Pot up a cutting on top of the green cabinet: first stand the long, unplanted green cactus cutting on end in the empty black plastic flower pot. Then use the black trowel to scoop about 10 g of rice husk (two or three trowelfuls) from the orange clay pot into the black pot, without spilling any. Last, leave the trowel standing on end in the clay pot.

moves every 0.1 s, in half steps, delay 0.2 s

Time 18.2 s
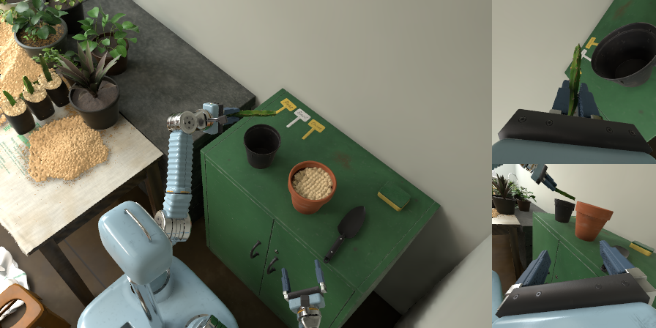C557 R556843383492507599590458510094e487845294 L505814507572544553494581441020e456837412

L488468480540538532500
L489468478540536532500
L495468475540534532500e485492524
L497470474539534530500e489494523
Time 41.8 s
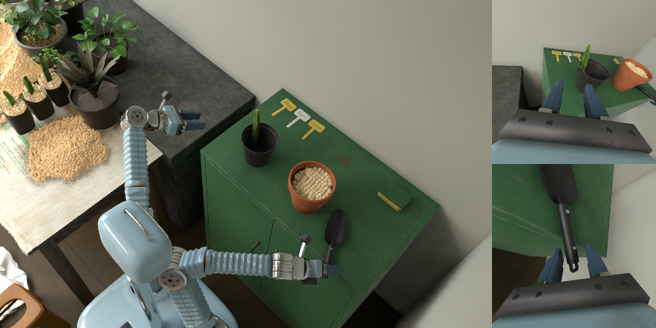C557 R582858385576563515565427479044e461838377 L477814498587538532539487409040e432829409

R501494496475520469500
R501494496484512481500
hold
R499498496500502498500
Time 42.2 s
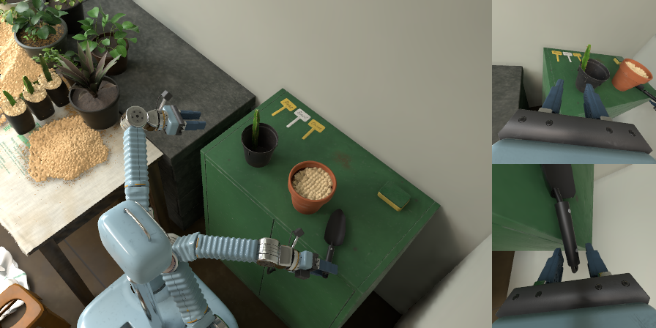C557 R583858384590543491542410487044e453852395 L477814498587538532539487409040e432829409

hold
R500498498
hold
hold
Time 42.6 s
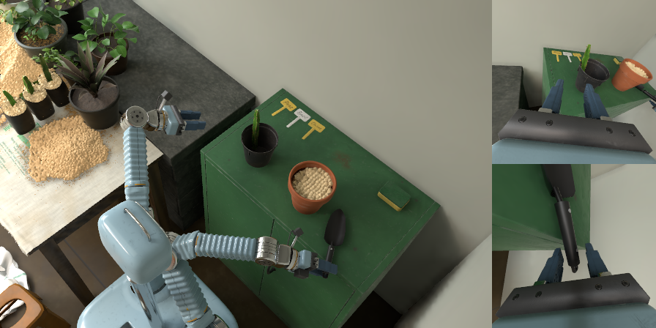C557 R583858384591541489540409488044e453854398 L477814498587538532539487409040e432829409

R502498498
hold
R502498498
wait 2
R500498498500500500460
R500498498500500500460
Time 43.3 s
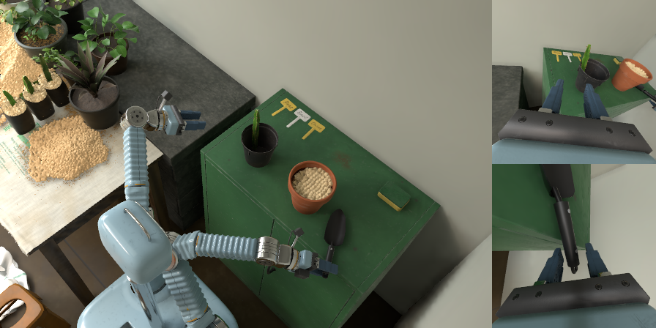C557 R583858384591541489540409488044e453854398 L477814498587538532539487409040e432829409

R500498498500500500466
hold
R500488498
R499470496
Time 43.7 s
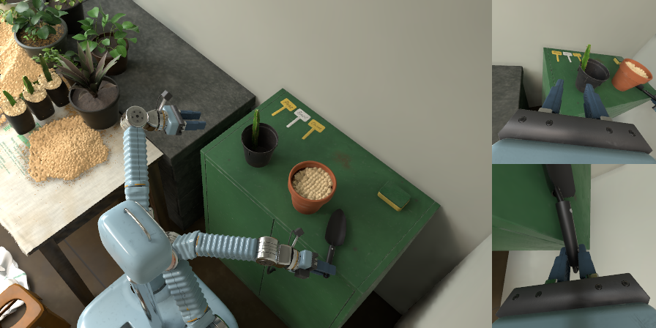C557 R583858384591541489540409488020e453854398 L477814498587538532539487409040e432829409

R504444499500498498500
R515418503499496494500
R528400506496492489500
R539392508493488485500
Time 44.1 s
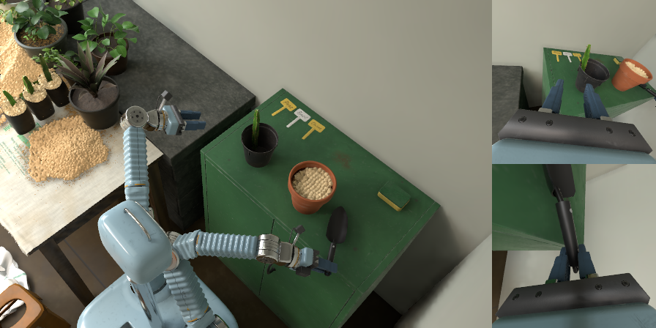C557 R583851384591540490539409489020e454853397 L477814498587538532539487409040e432829409

R543390511492484481500
R543390511490480482500
R543388509486476483500e544452448
R541388508480468484500e546446429
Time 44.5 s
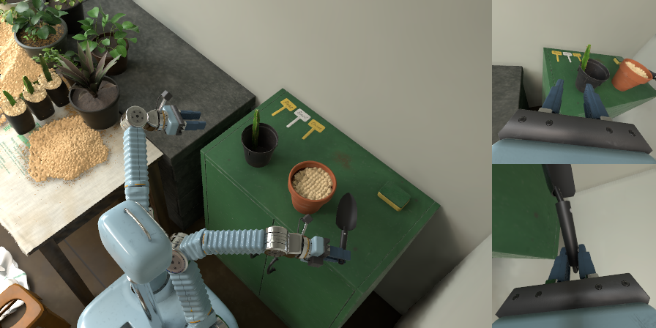C557 R591831387595532496531405496020e462846393 L477814498587537532539487409040e432829409

R536392507474462485500e548444408
R528402508470456486500
R522412516467454489500
R516418525465452491500
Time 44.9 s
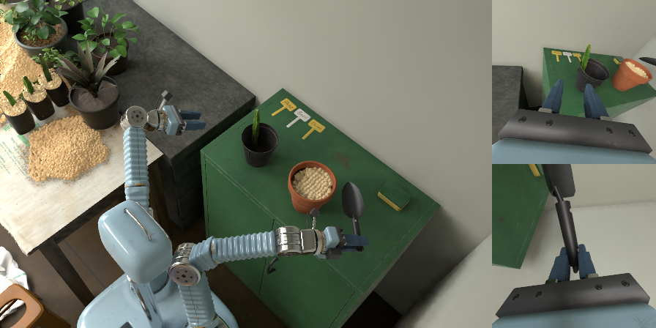C557 R599810389596523513521404516020e471836380 L477814498587537532539487409040e432829409

R512422536463452491500
R506424546463452491500
R501430551466454493500
R496442546472462494500
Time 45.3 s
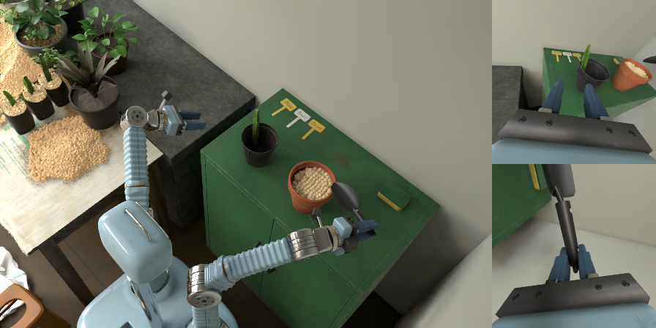C557 R602795394590524536506410544020e484828361 L477814498587537532539487409040e432829409

R493458532482472494500
hold
R495490505498494498500
hold
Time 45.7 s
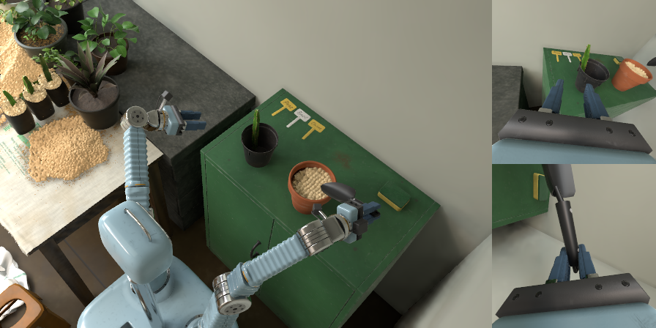C557 R601785402581528552491419558020e503829356 L477814498587538532539487409040e432829409

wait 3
R498498500
R496498501
hold
hold
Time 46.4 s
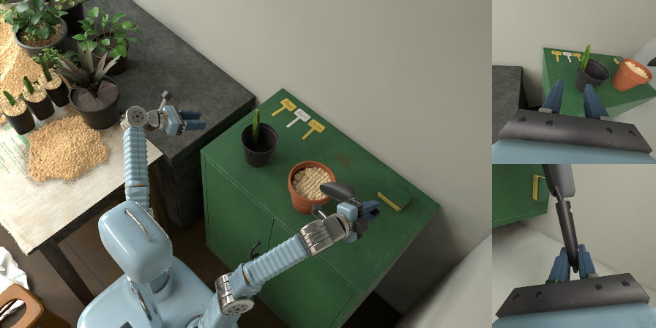C557 R601785403580529552490420559020e505829356 L477814498587538532539487409040e432829409

hold
R488504511493502497500
R476514523484506493500
R463522539477508489500
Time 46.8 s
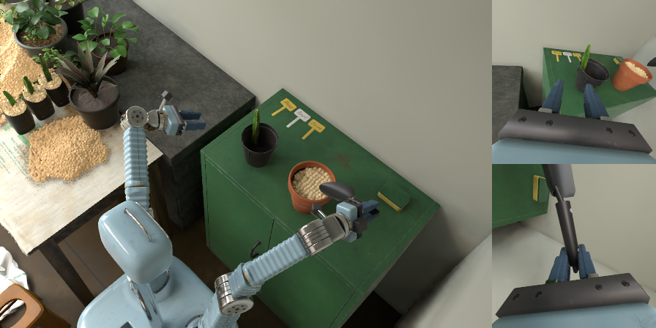C557 R601785403580529552490420559020e505829356 L477814498587538532539487409040e432829409

R459528546473508487500
R458532550473508489500
R462532551476506491500
R467532548480506494500
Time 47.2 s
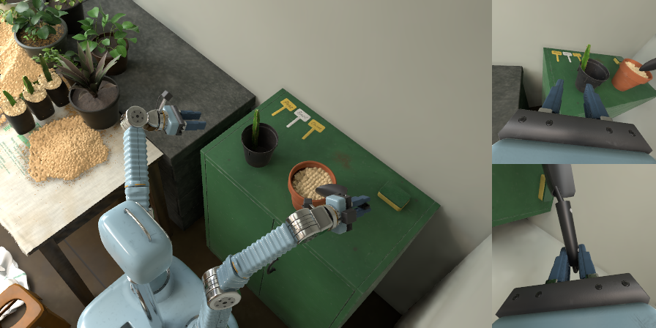C557 R595789409584530545488429569020e494828361 L477814498587538532539487409040e432829409

R472532543487506497500
R482536530497506505500
R489538515509506514500
R501536496521506522500
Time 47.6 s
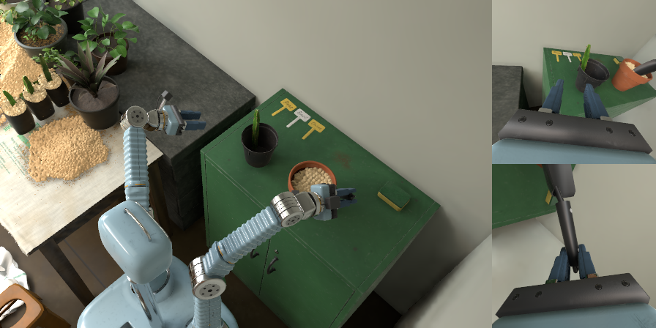C557 R589796419587531537488440579020e485830369 L477814498587538532539487409040e432829409

R506532482528506525500
R513528473532504526500
R516524468534504525500
R517522466534502523500
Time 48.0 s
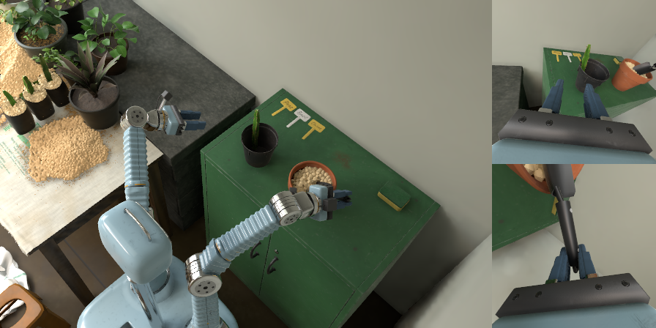C557 R589804420585538537499431572020e483830370 L477814498587538532539487409040e432829409

R517524466534502523500
R519526465536500523500
R518528468536500523500
R516532470535500521500
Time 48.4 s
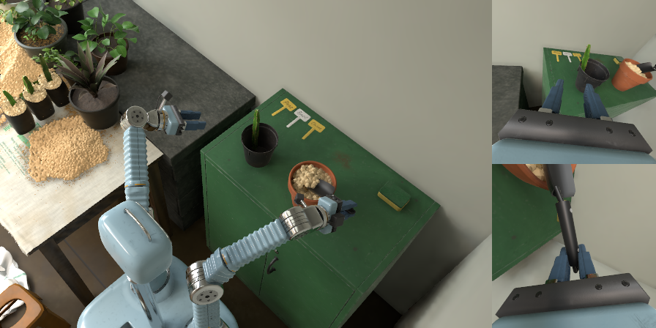C557 R592809414579542545513417555020e484829363 L477814498587538532539487409040e432829409

R513532475535500521500
R508532480535500521500e497496468
R504530489535500521500
R496530501535502521500
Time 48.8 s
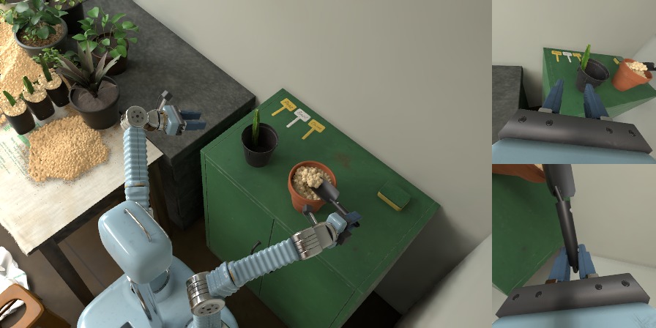C557 R596815409573541555526410534020e485827354 L477814498587538532539487409040e432829409

R490528512535502521500
R485522517530500518500
R485516517523500513500
R490508512
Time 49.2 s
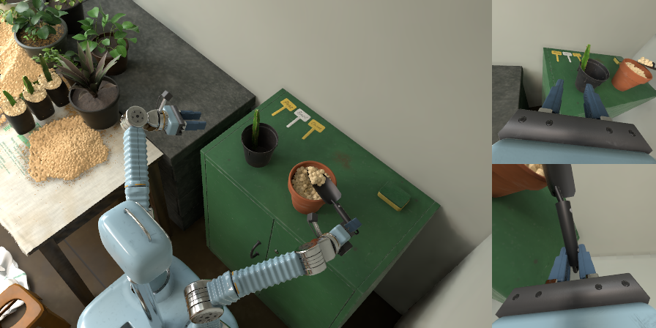C557 R596822408568537564539409512020e484827349 L477814498587538532539487409040e432829409

R495500505505500503500
hold
hold
hold
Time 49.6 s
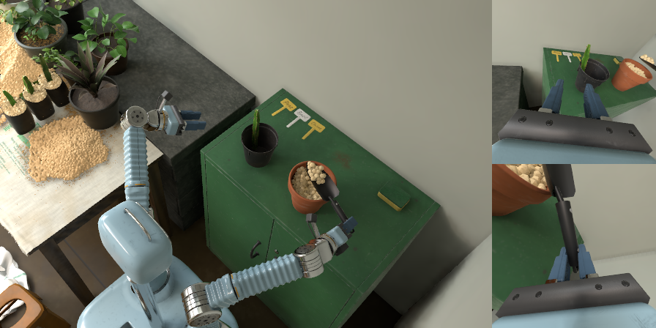C557 R594824411565534567545411502020e483827348 L477814498587538532539487409040e432829409

hold
hold
hold
hold
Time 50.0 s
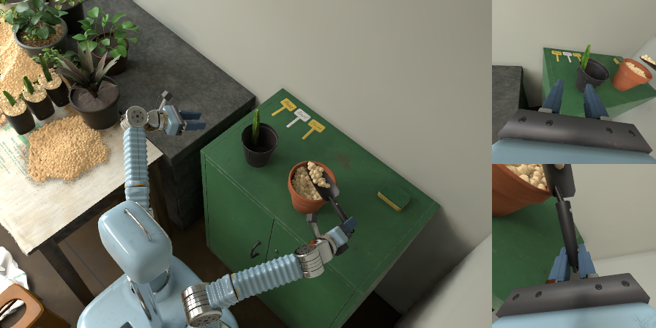C557 R594824411565535568545411502020e483827348 L477814498587538532539487409040e432829409

R493482506497498497500
R484468514492498493500
R477452525488498490500
R469444535486498491500
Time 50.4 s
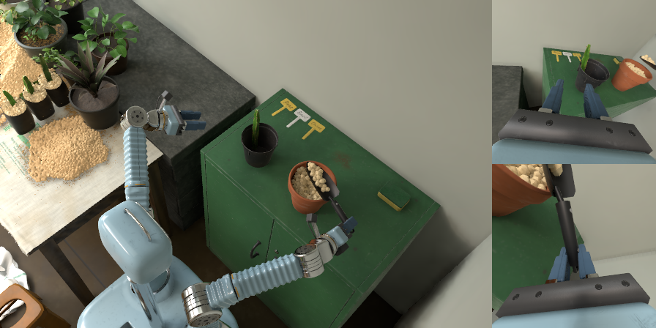C557 R594824411565535568544410503020e483827348 L477814498587538532539487409040e432829409

R461446545488496492500
R454454555493496495500
R449464560497496497500
R445472567500496498500
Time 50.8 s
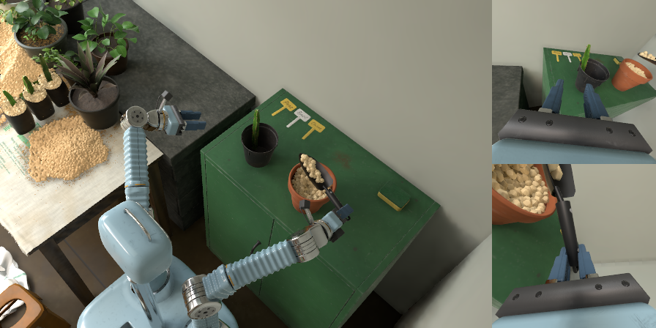C557 R588814418566537566539409512020e482827354 L477814498587538532539487409040e432829409

R443484569500494500500
R443496569500494500500e475510538
R445508567500494500500
R446516565500494498500
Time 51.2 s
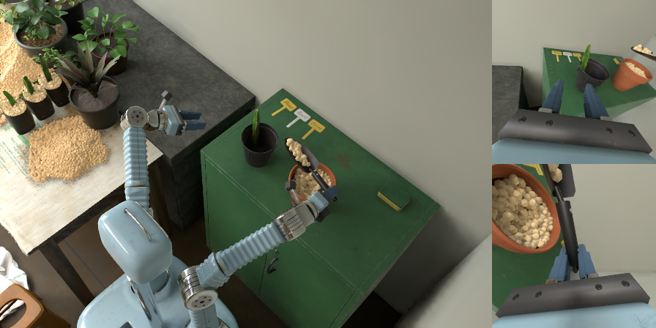C557 R578809431565537567537408515020e479829360 L477814498587538532539487409040e432829409

R449520560
R454520553500496500500
R459512548497496497500
R466504542492496491500
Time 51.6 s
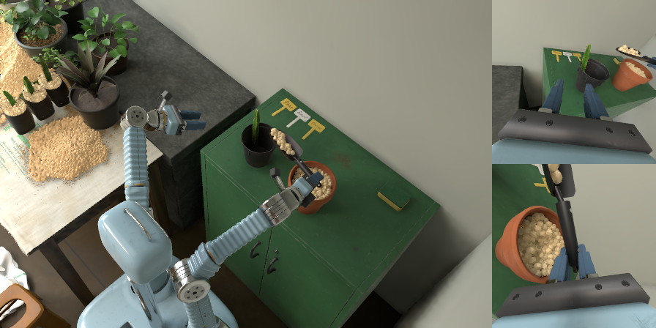C557 R568812444563537569536408516020e473831366 L477814498587538532539487409040e432829409

R479482525484498483500
R490466512477498476500
R493454506473498471500
R493454506473498469500
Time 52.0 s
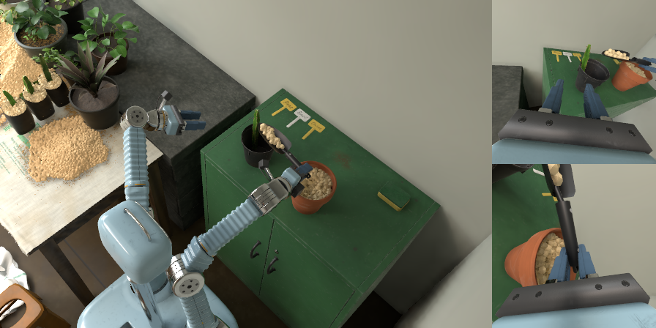C557 R561814452563537568531407522020e469833371 L477814498587538532539487409040e432829409

R488452511473498469500
R486454513475498469500
R483454518475496469500
R482456520475494469500
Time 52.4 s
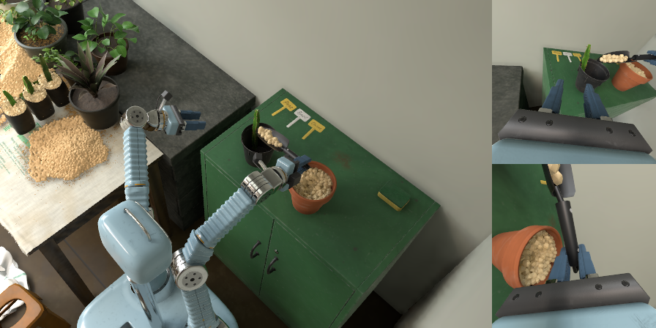C557 R560805454570536562512409540020e472834377 L477814498587538532539487409040e432829409

R481458525475494469500
R477460527477494468500
R474462530477494468500
R472466531479492470500
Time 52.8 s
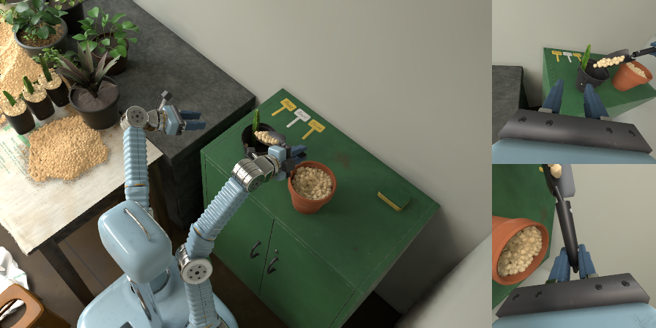C557 R556797458575531558492417556020e476836382 L477814498587538532539487409040e432829409

R475472526482492473500
R478480521486494481500
R486486511492496490500
hold
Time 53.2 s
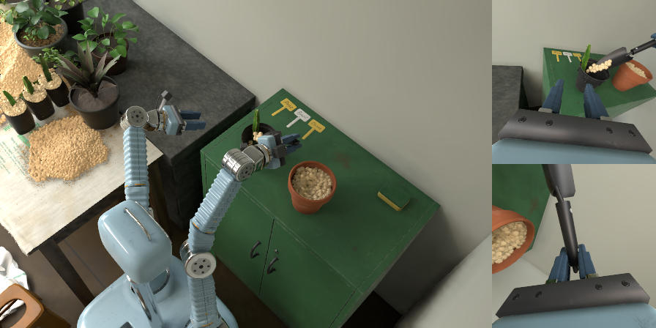C557 R551791464578524558473430566020e478838386 L477814498587538532539487409040e432829409

hold
hold
hold
hold
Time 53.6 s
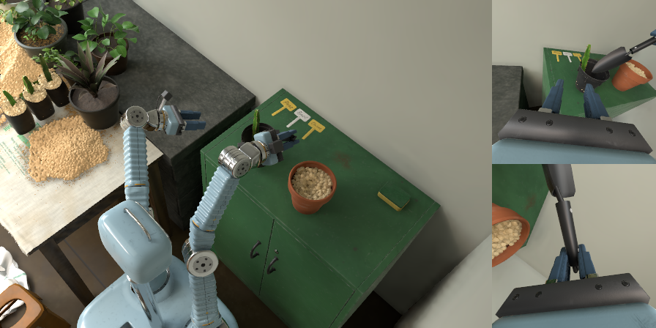C557 R550790466578523558469434568020e479838388 L477814498587538532539487409040e432829409

hold
R501498496
hold
hold
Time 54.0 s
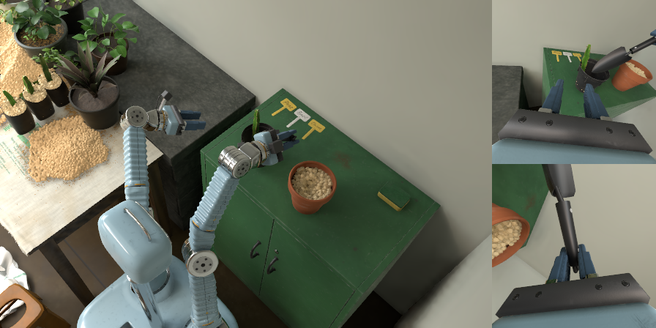C557 R550790466578523558469434568020e479838387 L477814498587538532539487409040e432829409

R499496496500502498500
hold
hold
R517488476508500507500
